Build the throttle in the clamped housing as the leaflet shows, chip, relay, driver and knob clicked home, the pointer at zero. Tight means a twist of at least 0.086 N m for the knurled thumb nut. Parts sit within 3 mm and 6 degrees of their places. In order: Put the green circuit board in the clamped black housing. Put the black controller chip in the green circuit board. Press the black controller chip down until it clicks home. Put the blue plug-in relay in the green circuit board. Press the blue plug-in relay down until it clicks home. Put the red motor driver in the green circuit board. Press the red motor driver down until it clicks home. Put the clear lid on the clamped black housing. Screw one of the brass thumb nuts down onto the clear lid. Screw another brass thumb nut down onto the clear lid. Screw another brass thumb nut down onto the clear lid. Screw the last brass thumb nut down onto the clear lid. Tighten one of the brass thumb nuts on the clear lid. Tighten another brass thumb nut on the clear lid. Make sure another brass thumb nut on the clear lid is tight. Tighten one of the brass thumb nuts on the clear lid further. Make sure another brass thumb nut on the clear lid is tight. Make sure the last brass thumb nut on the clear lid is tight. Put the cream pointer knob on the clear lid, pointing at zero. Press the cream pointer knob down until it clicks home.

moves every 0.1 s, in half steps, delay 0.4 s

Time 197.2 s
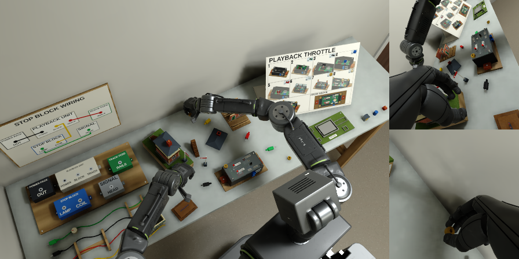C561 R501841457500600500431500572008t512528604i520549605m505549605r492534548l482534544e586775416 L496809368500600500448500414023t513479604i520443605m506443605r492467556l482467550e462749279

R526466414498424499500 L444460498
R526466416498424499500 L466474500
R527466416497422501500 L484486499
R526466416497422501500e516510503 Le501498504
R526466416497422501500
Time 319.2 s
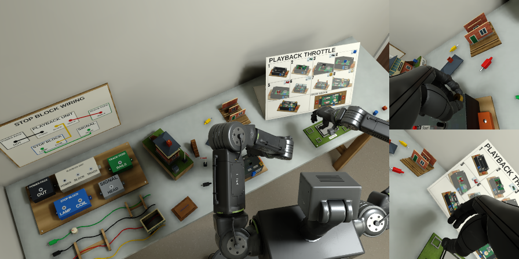C561 R630814431500600500451500587024t512521604i520558606m505558605r492534556l482533550e700760365 L566833406500600500582500442002t513467603i522447605m504457602r492467549l482467544e529742376

L499500504500574500500t502477489i496518493m501501500r499498500
L501500504500552500500t504469481i496522490m500505497l500499500
L501500504500528500500
Lt503469482m500505498
Lt503471484i498521492m501504499
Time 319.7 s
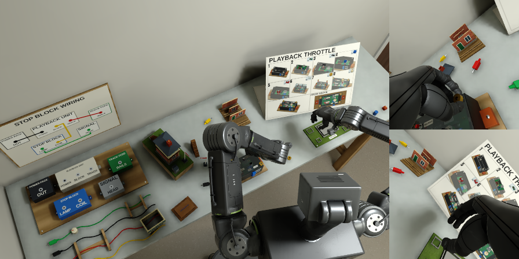C561 R630814431500600500451500587024t512521604i520558606m505558605r492534556l482533550e700760365 L566833406500600500564500423004t514468603i521447605m504455602r492466547l482466543e525741375

Lt502472485i498520492m501502499
Lt501476488i496518493m501499500
L500500500500500500500t501482493i494514495m501496502r500499498l500499499
Lt502491497i497510496m501494502l500499498
Lt503500501i499504499m501495502
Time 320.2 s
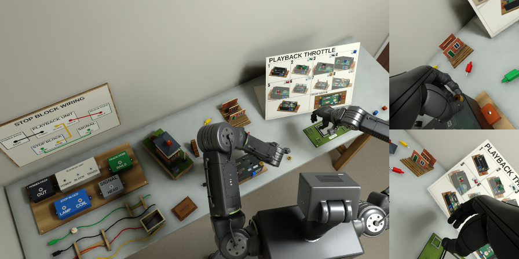C561 R630814431500600500451500587024t512521604i520558606m505558605r492534556l482533550e700761365 L566833406500600500545500411002t513467603i524448605m504457602r491464547l482465543e520740374

Lt504503501i499501500r500501502l501501502
Lr500502505l501502504
L499500497500500500500r500502506l501502505
Lr500501505l500501504
Ll500501503
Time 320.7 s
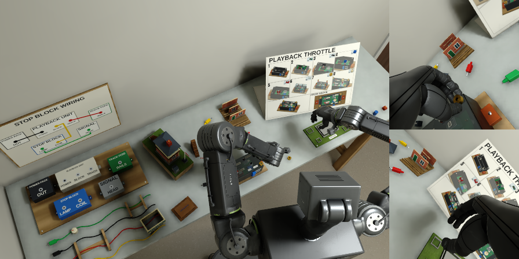C561 R630814431500600500451500587024t512521604i520558606m505558605r492534556l482533550e700761365 L566832406500600500546500411006t509468603i521448605m505452604r491463546l481464541e520739374

Lr500500502
L499498497500500500500
hold
hold
Ll500500501
R496500494500496500500t500498501i500502500m500502500 L499500497t501500500
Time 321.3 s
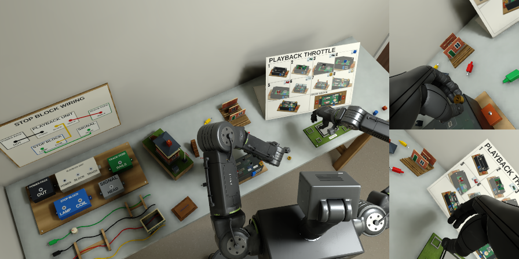C561 R630814431500600500451500587024t512521604i520558606m505558605r492534556l482533550e700761364 L566832406500600499547500411010t512471604i520447606m505450605r492466554l482467548e520739374

R485508487500480500500 L502502501501502498500t500499500i500501500l501500500
R473516479500460500500m500502500 L501498503501504498500t500501500i500499500l500500499
R466522474500444500500 L499480504i500498500m500498500
R466524474500436500500 L491460508500506500500t500502500i500497500m500497500
R468522475500432500500 L470440515500514500500t500502500i500497500m500497500e435482472
R468520475502430501500 L445434526500526500500t500505500i500496500m500495500l500500501e403486462
R466518476502430501500 L423434536502536501500t501505500i500498500r500500501e387486448
